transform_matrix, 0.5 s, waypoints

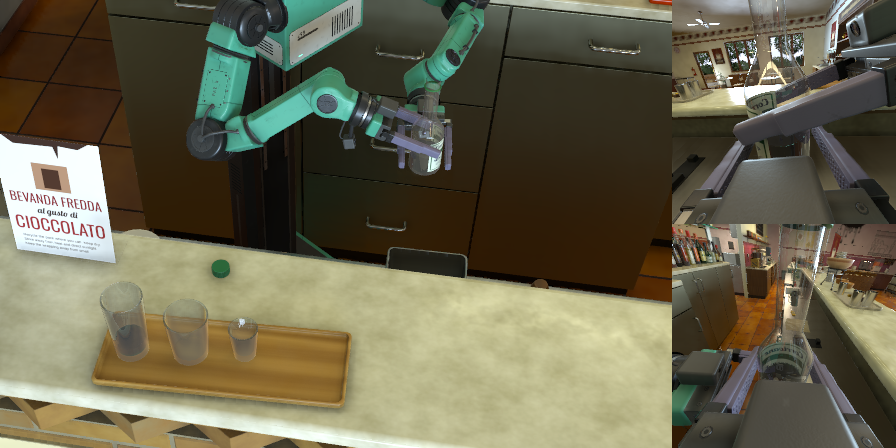R 525 -104 95, 78 53 -34, 57 -82 0, 63. L 523 -128 51, 65 -74 -14, -75 -66 0, 80. Camera 1348 -1289 1328, -47 51 -72, 73 69 2
right matrix: 0.281 0.565 0.776 0.525 0.194 -0.825 0.531 -0.104 0.940 0.002 -0.342 0.095; gripper: 0.063
left matrix: 0.094 -0.752 0.652 0.523 -0.106 -0.659 -0.745 -0.128 0.990 0.001 -0.141 0.051; gripper: 0.080

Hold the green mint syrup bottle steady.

right matrix: 0.279 0.564 0.777 0.525 0.194 -0.826 0.530 -0.104 0.941 0.003 -0.339 0.096; gripper: 0.053
left matrix: 0.092 -0.757 0.647 0.523 -0.106 -0.653 -0.750 -0.128 0.990 0.001 -0.141 0.051; gripper: 0.053
